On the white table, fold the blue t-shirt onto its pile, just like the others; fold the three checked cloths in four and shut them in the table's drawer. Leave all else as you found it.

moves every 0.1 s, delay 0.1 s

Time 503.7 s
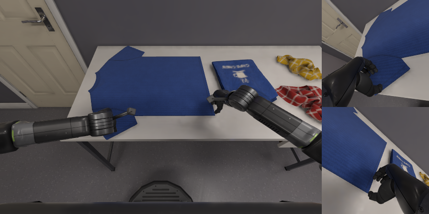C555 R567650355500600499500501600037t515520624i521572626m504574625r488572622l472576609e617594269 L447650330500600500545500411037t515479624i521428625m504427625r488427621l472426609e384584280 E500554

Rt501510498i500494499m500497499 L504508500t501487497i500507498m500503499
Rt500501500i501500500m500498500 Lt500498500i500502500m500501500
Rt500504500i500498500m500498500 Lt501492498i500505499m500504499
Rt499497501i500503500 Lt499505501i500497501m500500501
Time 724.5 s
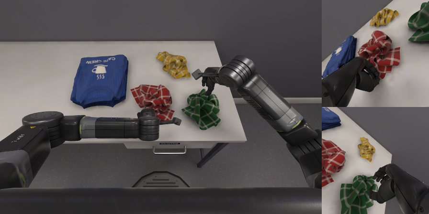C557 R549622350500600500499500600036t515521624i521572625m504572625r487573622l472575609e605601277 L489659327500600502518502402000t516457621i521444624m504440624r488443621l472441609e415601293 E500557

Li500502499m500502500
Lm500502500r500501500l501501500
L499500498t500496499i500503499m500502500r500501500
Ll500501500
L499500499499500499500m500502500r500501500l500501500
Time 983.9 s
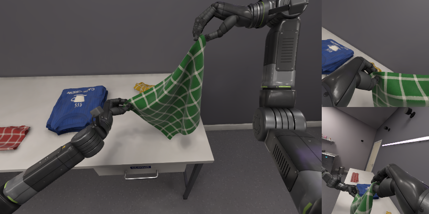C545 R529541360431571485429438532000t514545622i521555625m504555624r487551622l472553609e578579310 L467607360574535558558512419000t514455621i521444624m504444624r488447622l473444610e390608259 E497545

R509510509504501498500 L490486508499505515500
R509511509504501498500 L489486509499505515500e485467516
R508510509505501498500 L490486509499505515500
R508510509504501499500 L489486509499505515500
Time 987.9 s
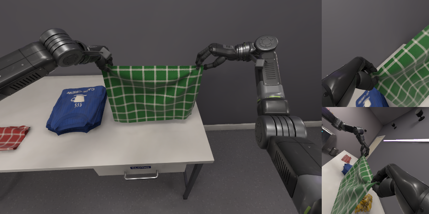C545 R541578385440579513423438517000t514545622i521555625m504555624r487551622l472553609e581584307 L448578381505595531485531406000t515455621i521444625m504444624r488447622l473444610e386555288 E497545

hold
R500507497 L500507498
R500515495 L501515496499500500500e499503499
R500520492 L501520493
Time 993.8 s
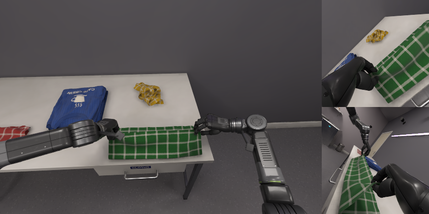C545 R542638347443581514421441519000t514545622i521555625m504555624r487551622l472553609e584626263 L450640342500600504489504401000t515455621i521444625m504444624r488447622l473444610e379577274 E497545

R499511513500501499500 L500511513495499500500e509500513
R499510513500501498500 L500511513496499501500e509499513
R499511513 L500511513496499501500
R499511513500501499500 L499510513495499501500
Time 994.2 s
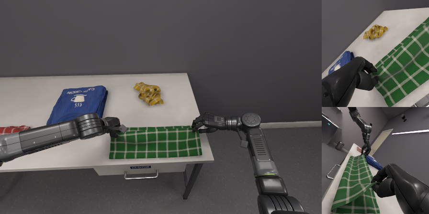C545 R542643352444582514421443520000t514545622i521555625m504555624r487551622l472553609e583624268 L449645347500600497491497400000t515455621i521444625m504444624r488447622l473444610e383577279 E497545

R499512513500501499500 L499510513495498500500
R499511513 L499510513495498500500
R499511513500501499500 L500510513495498500500
R500511513 L499510514495499501500
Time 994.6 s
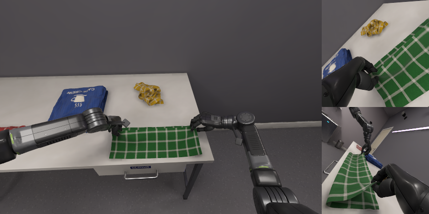C545 R541648358445582515420443521000t514545622i521555625m504555624r487551622l472553609e581623273 L449649352500599489493489401000t515455621i521444625m504444624r488447622l473444610e387578284 E497545

R500511513500500498500 L499510514495499501500
R499511513 L499510513495498500500
R498510513500501498500 L500510513495498500500
R499510514 L499510513494498500500
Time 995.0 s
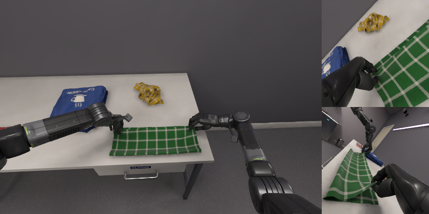C545 R541653364447583514419445521000t514545622i521555625m504555624r487551622l472553609e579620279 L449654358500598482495482402000t515455621i521444625m504444624r488447622l473444610e392580288 E497545

R499510513 L499510513493499501500
R499511514499500499500 L499510514493499501500
R499510513499500498500 L500509514493499500500
R500505508 L500505509495499500500
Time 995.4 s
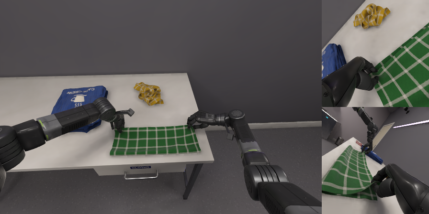C545 R540658370448584514419446523000t514545622i521555625m504555624r487551622l472553609e576615286 L448659364499596472497472404000t515455621i521444625m504444624r488447622l473444610e400581293 E497545

R500501502
hold
hold
hold
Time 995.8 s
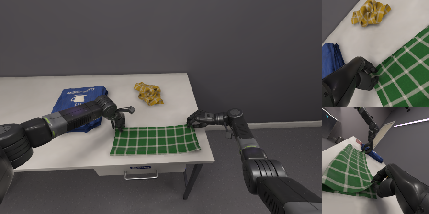C545 R540659371449585514418447523000t514545622i521555625m504555624r487551622l472553609e576613289 L448659365499595469497469405000t515455621i521444625m504444624r488447622l473444610e403582295 E497545

hold
R501499499 Lt502492497
R501498499t502505498i499494497m501499500r500502500l500502500 L500498499t502497499i500505499m501500500r500498500l500499500
R501497498t501494501i500502499m500505501r500507500l500508500 Lt501508502i500497500m500495501r500492500l500494500
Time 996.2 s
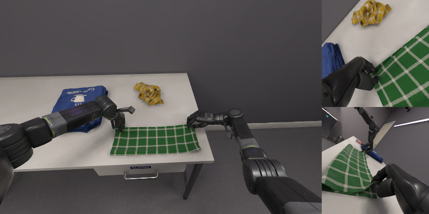C545 R541659371449585514418447523000t515545622i521555625m504555624r487551622l472553609e576613289 L448660365499595469498469405000t515455621i521444625m504444624r488447622l473444610e403582295 E497545

R501497498t501491502i500504500m500504501l500507500 L499497500t500511503i500496500m500496501r500493500
R501498498t501484503i500510501m500510501r501507499l500509500 L499497500t500518503i500490501m500491501r500492500l499490500
R501498498t500491502i500505501m500504501r500505500l500505500 L500497500t500508502i500496501m500498501r500497500l500496500
R501497498t500491501i500507500m500507500r500509500l500508500 L500497500t500508500i500494500m500494500r500493500l500493500
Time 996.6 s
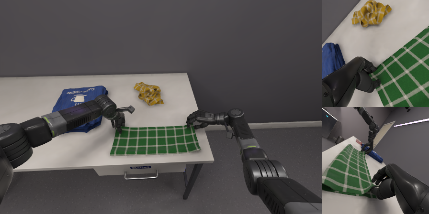C545 R541658371449585514418447523015t515533624i521562626m504563625r488559621l472562609e576613289 L448659365499595469498469405017t515469624i521437625m504436625r488438622l472436610e403582295 E497545

Rt500490500i500509500m500509500r500512500l500510500 Lt500510500i500491500m500491500r500490500l501490500
R501497499m500508500l500509500 Lt500510500i500490500m500490500r500490500l500490500
Lt500507500r500493500l500493499
hold
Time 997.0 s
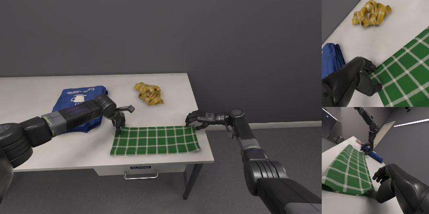C545 R541658371449585514418447523034t515522624i521571626m504571625r488571621l472573609e576613288 L448658365499595469498469405037t515479625i521427626m504427626r488427622l473425610e403582295 E497545

R500499499
hold
R502498498i500501500m500501500r500501500l500501500 L499496499501500500500t500501500i500499500m500499500r500499500l500499500
R506495497500501500500 L499492500503501500500
R510493496t500499500i500501500m500502500r500502500l500502500 L498488501505502500500t500502500i500498500m500498500r500498500l500498500
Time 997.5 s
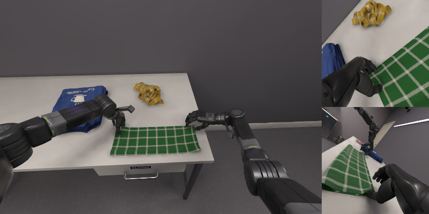C545 R542658370449585514418447523036t515521624i521572626m504572625r488572621l472574609e577613288 L448658365499595469497469405040t515481625i521426626m504426626r488425622l472423609e403581295 E497545

R512492496500502500500m500501500 L497487501506502500500r500499500
R511492496500503500500t500498500i500501500m500501500l500502500 L496486501506502500500t500502500i500498500m500498500r500499500
R510489496500504499500r500501500 L495485501506502499500i500499500r500499500e489493495
R510485497499506498500 L493483500507503499500e486491493
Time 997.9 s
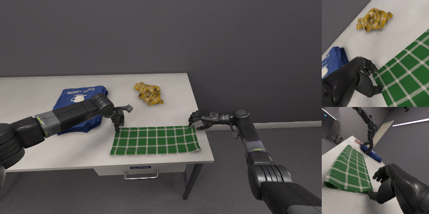C545 R546655369449585515419447525038t515520624i521573626m504574625r488574621l472576609e579615285 L447654367498597477495476403044t515483624i521424626m504424626r488423622l472421609e399580293 E497545

R510481497498510496500 L491481498508504499500e483491490
R509477496497513495500 L490479498510505499500
R509474495497515494500 L489477497510505498500
R509474496496515494500 L489477497510505498500
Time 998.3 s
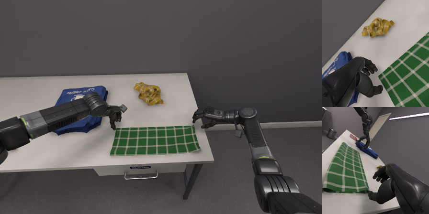C545 R550649369456588519420452537039t515520624i521574626m504574625r488575621l472577609e583619278 L444647367499599488490488401045t515483624i521423626m504423626r488423622l472421609e392576289 E497545

R508474496496514494500 L488477497509505498500
R508474497497514494500 L488478497509505499500
R509474497497515494500 L488478497510505499500
R507480497498512496500 L491483497508504499500
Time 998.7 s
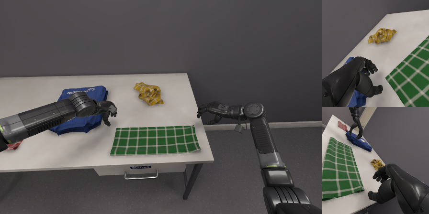C545 R554638368468592522426461555039t515520624i521574626m504574625r488575621l472577609e587620272 L439638367501600501482501402045t515483624i521423626m504423626r488423622l472421609e384574283 E497545

R504488498499506498500 L495491498
hold
hold
hold
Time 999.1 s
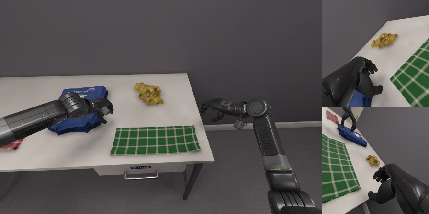C545 R557633367475594523431465564039t515520624i521574626m504574625r488575621l472577609e589620270 L437634367502600508479509403045t515483624i521423626m504423626r488423622l472421609e381572279 E497545

hold
B507501500
B518502500
B532504499
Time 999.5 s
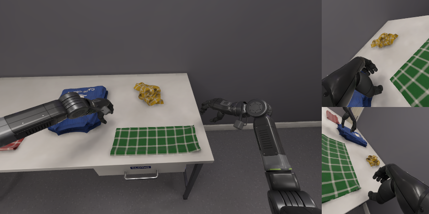C545 R556633368474594523431465563039t515520624i521574626m504574625r488575621l472577609e589620271 L437633367502600509479509403045t515483624i521423626m504423626r488423622l472421609e381572280 E497545

L500502505 B543505499
B551506499
B555506499
B555506499
